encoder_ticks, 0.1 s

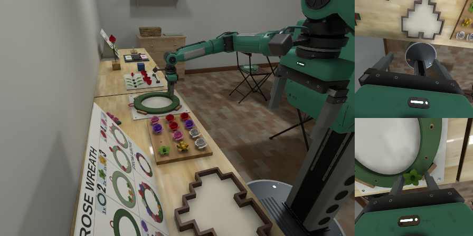R joints 44 80 -55 87 83 -79 1, 504 -631 42, 0 0 -100, 6 -100 0, 57. L joints 106 52 -80 128 -68 101 -100, 409 198 326, 0 0 -100, 0 -100 0, 110. Torso joints 577. Camera 715 477 520, -19 -84 -51, -98 22 1
2548,2961,1421,3036,2996,1154,2063,57,3257,2635,1141,3504,1279,3202,906,110,577

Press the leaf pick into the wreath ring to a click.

2557,2966,1428,3044,2999,1138,2066,63,3257,2635,1141,3505,1279,3202,906,110,577
